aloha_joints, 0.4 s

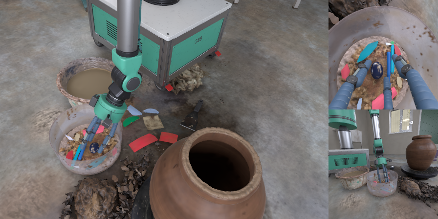R joints 60 105 14 54 42 -29 82, 305 -666 57, -5 -55 -83, -8 -83 55, 61. Torso joints 7. Camera 793 -916 855, -39 54 -74, 73 67 10
[1.046, 1.840, 0.252, 0.943, 0.732, -0.503, 1.438, 0.48, 0.007]

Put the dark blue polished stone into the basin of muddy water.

[1.048, 1.882, 0.237, 0.901, 0.741, -0.499, 1.425, 0.39, 0.007]
